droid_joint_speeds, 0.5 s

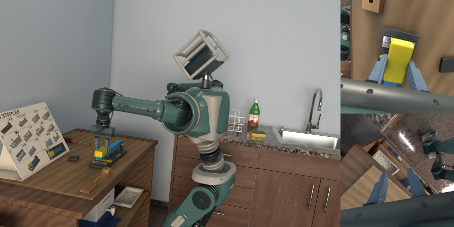R joints 126 72 -121 125 -80 86 -25, 354 -300 180, 1 1 -100, -97 26 -1, 37. L joints 104 49 -116 106 -85 72 -20, 447 226 92, 1 -1 -100, 96 26 1, 38. Torso joints 389. Base. Camera -475 1333 577, 44 -88 -19, -88 -46 9

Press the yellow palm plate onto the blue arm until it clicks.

[0.01, 0.01, 0.00, 0.01, 0.00, 0.01, 0.00, 0.66, 0.04, 0.02, 0.02, 0.03, 0.02, 0.04, 0.00, 1.00, 0.000, 0.000, 0.000, 0.000]
